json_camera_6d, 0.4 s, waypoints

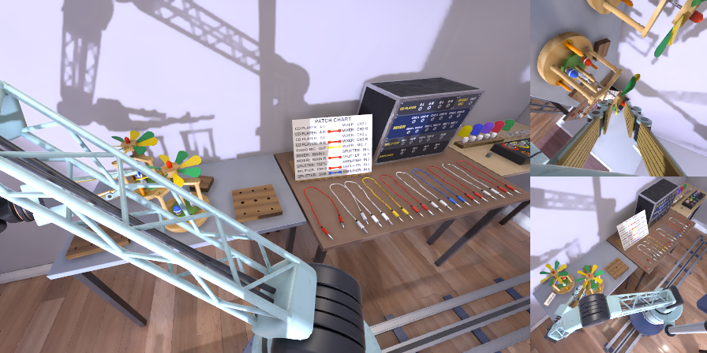R -460 12 708, 79 -28 55, -20 -96 -20, 29. Base. Camera 722, 0 -77 -64
{"arm": {"position": [-0.460, 0.012, 0.708], "rotation": [-0.581, -0.049, 0.812, -0.197, -0.960, -0.199], "gripper": 0.029}, "base": [0.000, 0.000, 0.000]}

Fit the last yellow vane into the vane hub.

{"arm": {"position": [-0.479, -0.001, 0.667], "rotation": [-0.572, -0.101, 0.814, 0.006, -0.993, -0.119], "gripper": 0.050}, "base": [0.000, 0.000, 0.000]}
